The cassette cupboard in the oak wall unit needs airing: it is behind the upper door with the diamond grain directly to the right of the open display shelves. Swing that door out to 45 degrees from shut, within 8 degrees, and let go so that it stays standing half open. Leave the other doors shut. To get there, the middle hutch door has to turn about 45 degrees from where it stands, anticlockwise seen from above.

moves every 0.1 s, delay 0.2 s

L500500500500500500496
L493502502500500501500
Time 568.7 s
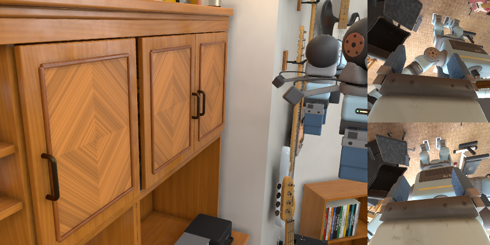C516 R580564459500600500543500590094e631535544 L567556378500600500543500590094e610541294

L483504506501500502492
L471507511502500503500
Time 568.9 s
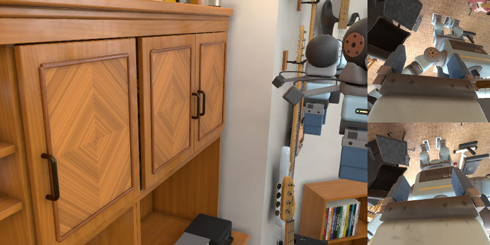C516 R580564459500600500543500590094e631535544 L566556379500600500543500590093e610541294

L460510514502500505496
L454512516503500506500
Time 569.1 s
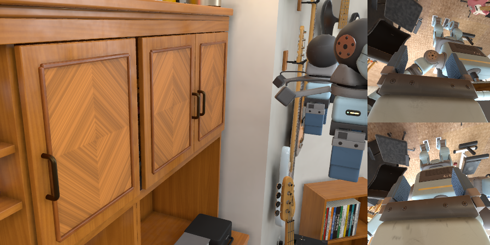C516 R580564459500600500543500590094e631535544 L562557380498600501543500590086e608541295

L451513518504500507496e469499511
L451513518504500507500e466501511
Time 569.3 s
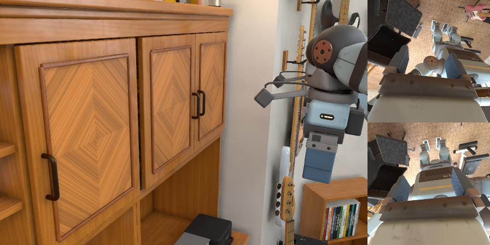C516 R580564459500600500543500590094e631535544 L552559383494600502543500590082e603540297

L450513517504500507496e462506510
L449513517503500508500e463507511
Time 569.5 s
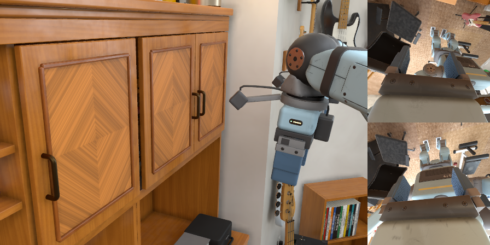C516 R580564459500600500543500590094e631535544 L539563388488599506543500590078e593539301

L449513518504500508496
L450512519504500508500e474502515
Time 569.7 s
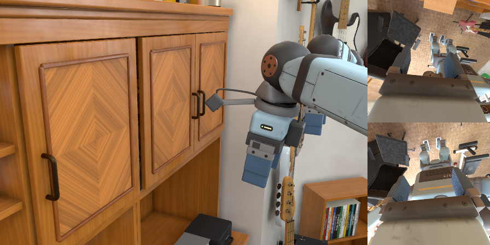C516 R580564459500600500543500590094e631535544 L530565391484598508543500590074e589540302

L451512519504500509496e468508513
L451511519504500509500e469508513
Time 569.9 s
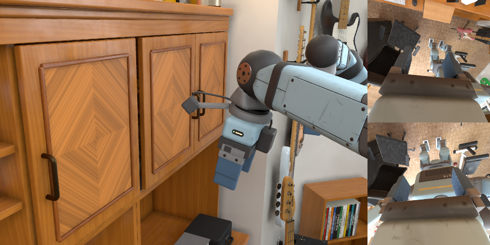C516 R580564459500600500543500590094e631535544 L516568396477597511543500590070e579541307

L449512518505500509496
L449512518505500510500
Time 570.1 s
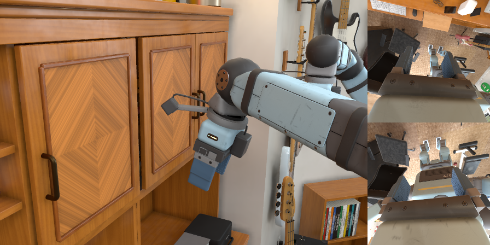C516 R580564460500600500543500590094e631535544 L508570399473595513543500590066e575542308

L450512519505500510496
L450511520505500510500e475508518
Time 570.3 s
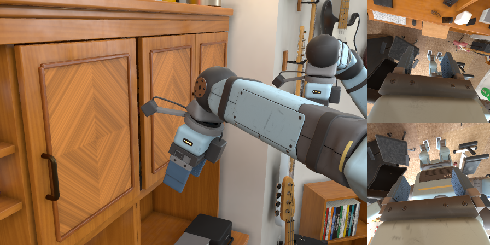C516 R580564459500600500543500590094e631535544 L497573403467593516543500590062e569543312

L450511520505500511496e473512516
L449511519506500512500e474513516
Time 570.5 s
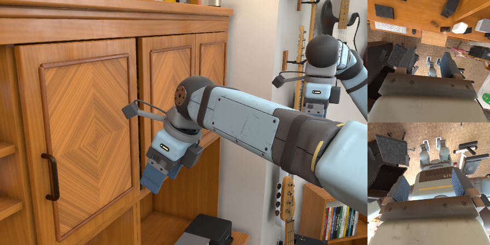C516 R580564459500600500543500590094e631535544 L483576408459589520543500590058e561544318

L449511519506500513496e477510518
L450511520507500514500e475515517
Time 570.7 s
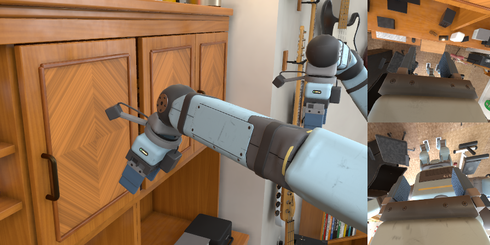C516 R580564460500600500543500590094e631535544 L472579412451584523543500590054e555547322

L451510521508500515500e474519515
L455509519507500515500e479515515
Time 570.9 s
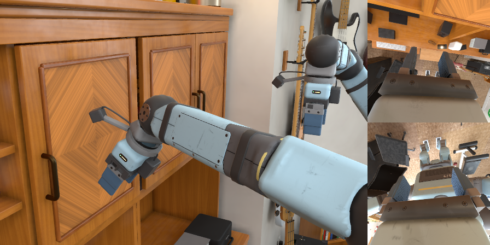C516 R580564459500600500543500590094e631535544 L461581416443578527543500590050e550550326

L461506517507500514500
L471504513506500512500
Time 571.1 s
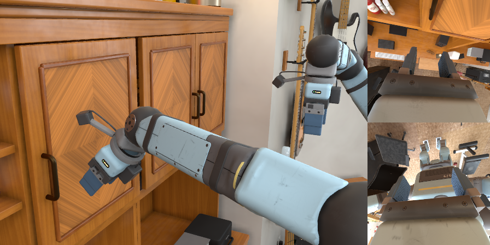C516 R580564459500600500543500590094e631535544 L453583420437572530543500590050e547552328

L482502509505500510500
L491500505503500506500
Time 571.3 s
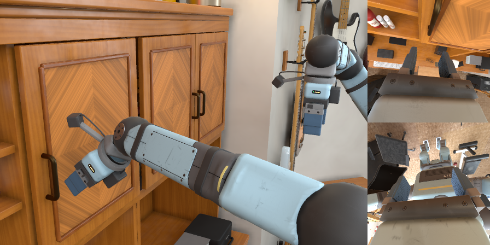C516 R580564459500600500543500590094e631535544 L445584423431564533543500590050e543554332

L497500502
hold
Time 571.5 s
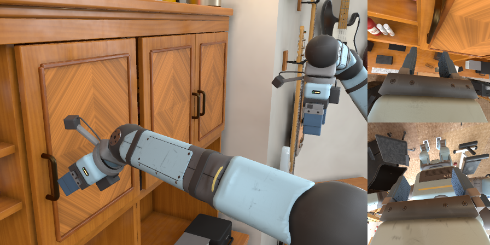C516 R580564460500600500543500590094e631535544 L441585425427558535543500590050e542555333

hold
L490502505500500501494
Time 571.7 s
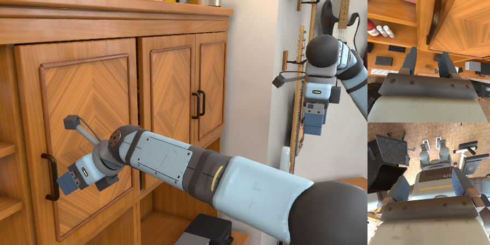C516 R580564459500600500543500590094e631535544 L441585425426558535543500590050e542555334

L480503509500500501486
L476505512
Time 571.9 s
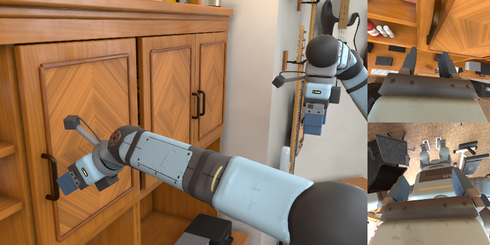C516 R580564459500600500543500590094e631535544 L440585425426557535543500590050e542555334

L476505512501500500490
L481504509
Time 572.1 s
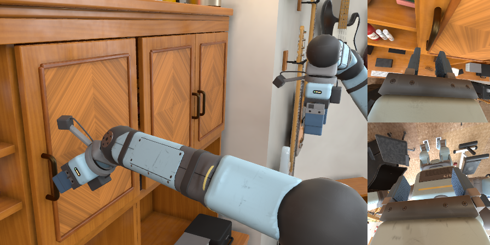C516 R580564459500600500543500590094e631535544 L435586427426557535543500590036e539556338

L488502505
L495500502
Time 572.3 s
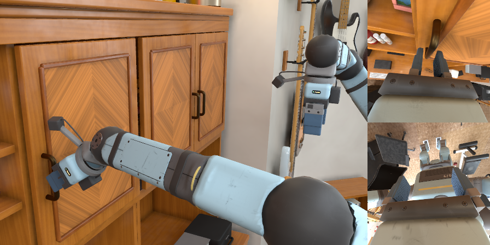C516 R580564460500600500543500590094e631535544 L430587430426557535543500590026e537558342

L499500501
hold
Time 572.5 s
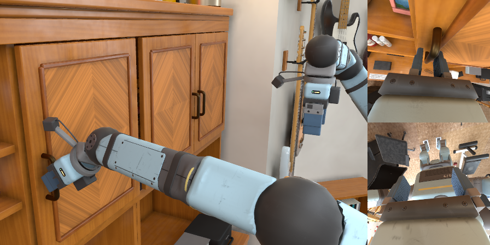C516 R580564459500600500543500590094e631535544 L428588431426557535543500590026e535559345

L500500500500500500474
hold
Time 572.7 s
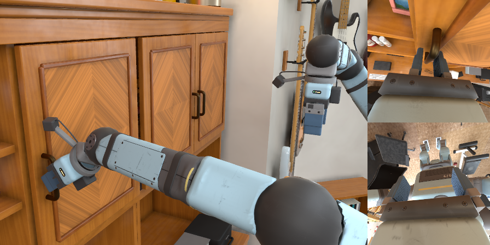C516 R580564459500600500543500590094e631535544 L428587431426557535543500590026e535559346

hold
hold
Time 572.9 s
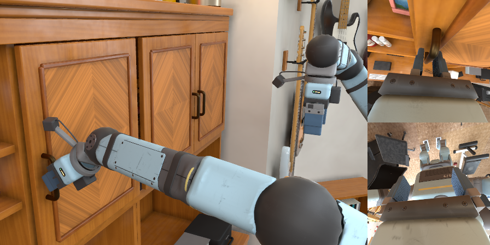C516 R580564460500600500543500590094e631535544 L428588431426557535543500590013e535559346

hold
hold
L504500499500500500500
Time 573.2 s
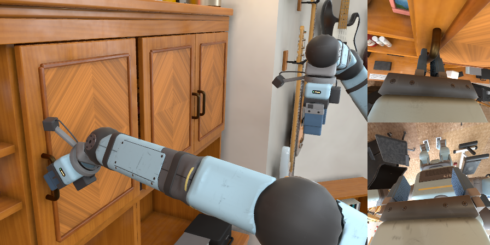C516 R580564459500600500543500590094e631535544 L428588431426557535543500590012e535559346

L509499497500499500500
L517500494500498500500e507495487
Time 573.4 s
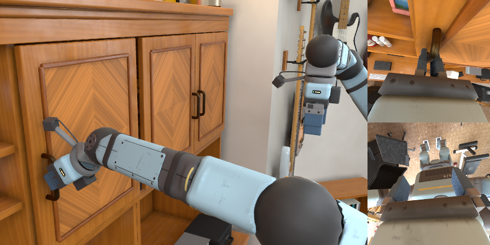C516 R580564459500600500543500590094e631535544 L428588431426557535542500591012e535559345

L525500492500498500500e508498480
L533500490499497499500e510498475
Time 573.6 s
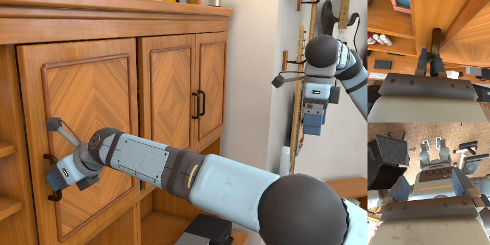C516 R580564460500600500543500590094e631535544 L430588430425557534541500591012e536558345

L539499490499496499500e514493476
L543500492499495500500e514495475
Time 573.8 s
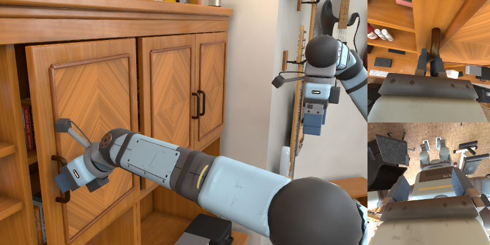C516 R580565460500600500543500590094e631535544 L436588428424557532539500592012e538557340

L547499494500494500500e512500475
L549499496499495500500e513497480
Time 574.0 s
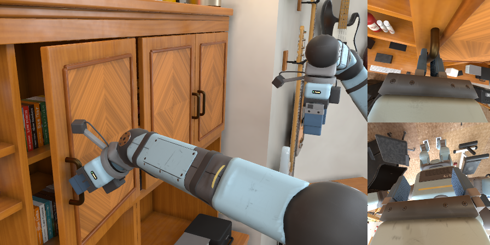C516 R580564459500600500543500590094e631535544 L445588426423557529535500594012e541555335

L549499499499495500500e514491487
L549499502499494499500e514488492
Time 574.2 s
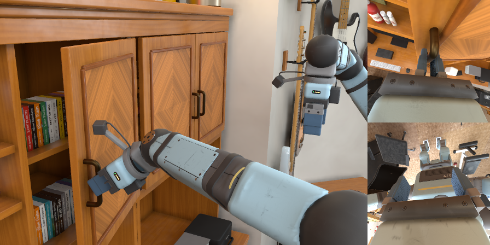C516 R580564459500600500543500590094e631535544 L456587425421557525530500595012e544555329

L549499505499494499500
L549499508499495499500
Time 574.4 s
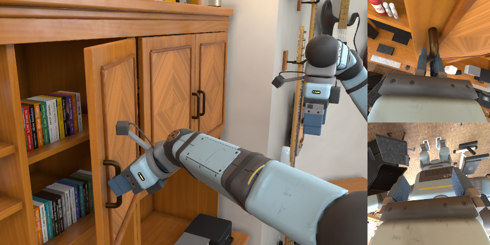C516 R580564459500600500543500590094e631535544 L469587424420557520524500597012e549552325

L548500510499495500500e506491504
L544500512499495500500e499498505
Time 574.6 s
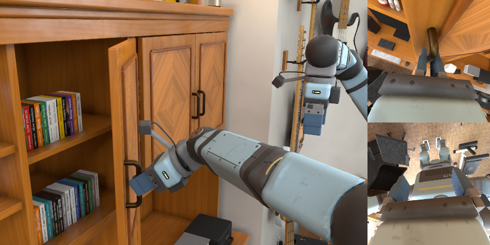C516 R580564459500600500543500590094e631535544 L480587426419557516519500598011e552549325

L537500512499496499500e499495509
L529500511499497499500e497496510
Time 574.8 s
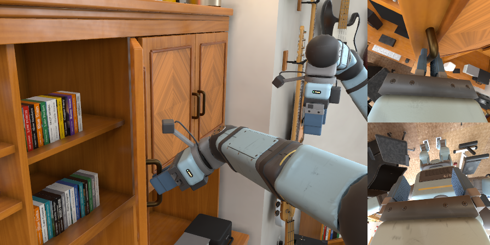C516 R580564459500600500543500590094e631535544 L488587428418556513515500599012e552548326

L522500510499498499500e493502509
L514500507499499500500e495502506
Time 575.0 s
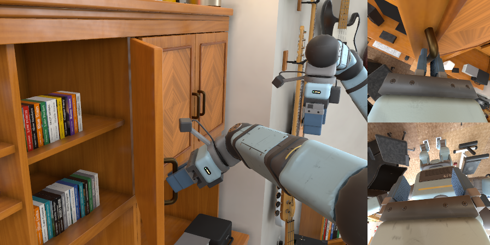C516 R580564459500600500543500590094e631535544 L495587430418557510512499599012e552547327

L508500505499500500516e498499505
hold
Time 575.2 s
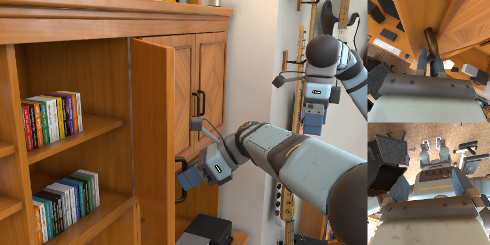C516 R580564459500600500543500590094e631535544 L500587432418557508510500600012e550548330

hold
L500500501
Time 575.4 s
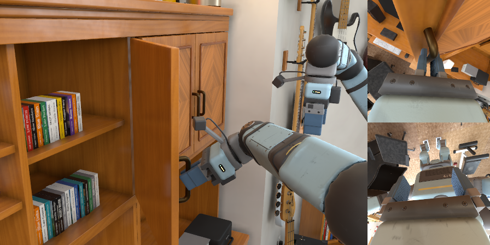C516 R580564459500600500543500590094e631535544 L501587432418557508509500600013e550547330

hold
hold
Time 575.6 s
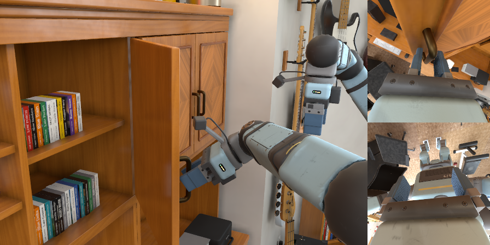C516 R580564459500600500543500590094e631535544 L501587433418557508510500600028e550547330

L507495499500500500508
L516489498500500500540
L527481498500500500540
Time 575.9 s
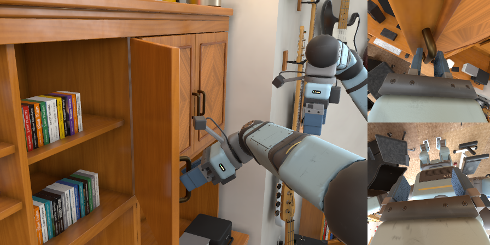C516 R580564459500600500543500590094e631535544 L501587433418557508510500600028e550547330

L536475497500500500537e515489494
L536475497e515490494
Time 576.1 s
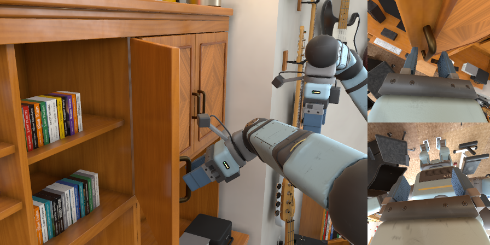C516 R580564459500600500543500590094e631535544 L504585432418557508510500599057e552546330

L529479496e514491496
L520486497
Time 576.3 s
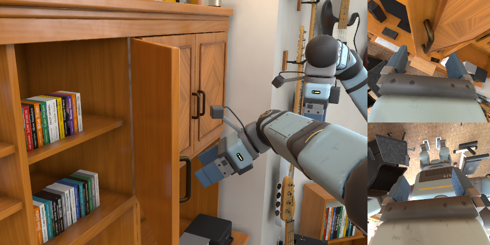C516 R580564460500600500543500590094e631535544 L512580432418557508510500599094e555543328

L513491499
L506495500
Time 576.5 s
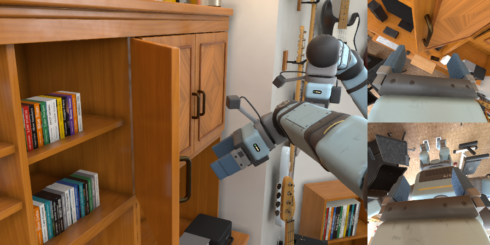C516 R580564459500600500543500590094e631535544 L519575431418557508510500599094e558541327

hold
hold
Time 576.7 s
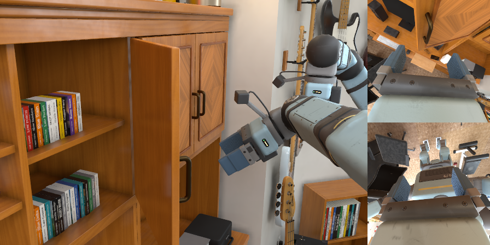C516 R580564459500600500543500590094e631535544 L522573430418557508510500599094e560540327

hold
hold
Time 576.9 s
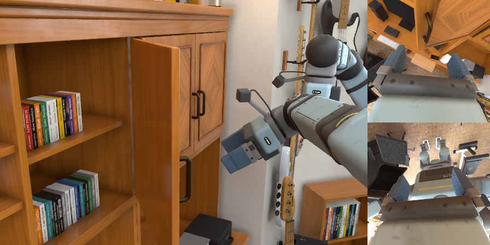C516 R580564459500600500543500590094e631535544 L523572431418557508510500599094e561540327

hold
hold
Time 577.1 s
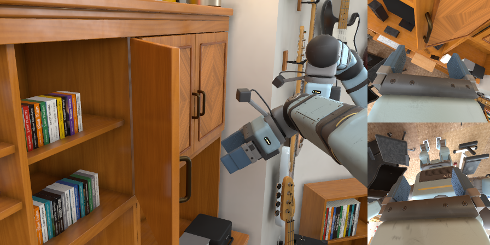C516 R580564459500600500543500590094e631535544 L523572431418557508510500599094e561540327

hold
hold
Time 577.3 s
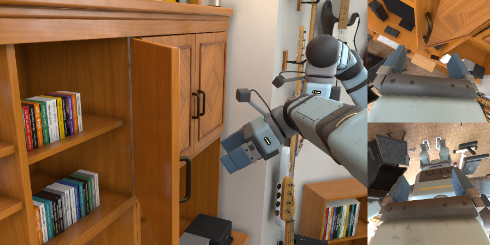C516 R580564459500600500543500590094e631535544 L523572431418557508510500599094e561540327

hold
hold
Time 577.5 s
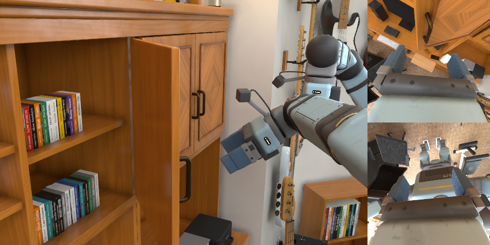C516 R580564459500600500543500590094e631535544 L523572431418557508510500599094e561540327

done
